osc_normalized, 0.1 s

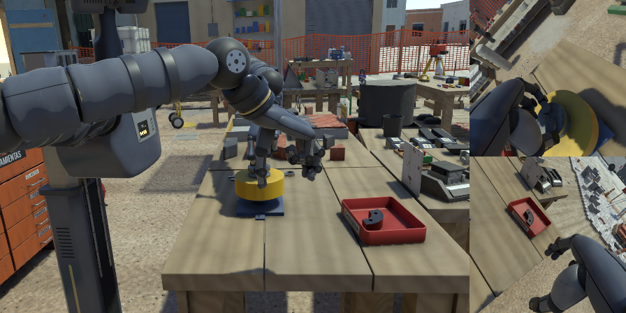R 493 -302 194, 0 0 -100, 87 50 0, 74, tips 15 3 125, 23 91 125, 7 92 125, -10 40 66, -21 39 60. L 416 -4 116, 0 -1 -100, 12 99 -1, 5, tips 19 -32 107, 20 -59 109, 7 -45 63, -10 -43 56, -23 -42 51. Base. Camera 509 -911 415, -16 94 -29, 99 15 -5

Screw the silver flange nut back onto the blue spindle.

[0.000, 0.000, 0.000, 0.000, 0.000, 0.000, -0.54, 0.000, 0.000, 0.000, 0.000, 0.000, 0.000, 0.000, 0.000, 0.000, 0.000, 0.000, 0.000, 0.000, 0.000, 0.000, -0.004, 0.000, 0.000, 0.000, 0.000, 0.000, 0.99, 0.000, 0.000, 0.000, 0.000, 0.000, 0.000, 0.000, 0.000, 0.000, 0.000, 0.000, 0.000, 0.000, 0.000, 0.000, 0.000, 0.000, 0.000]
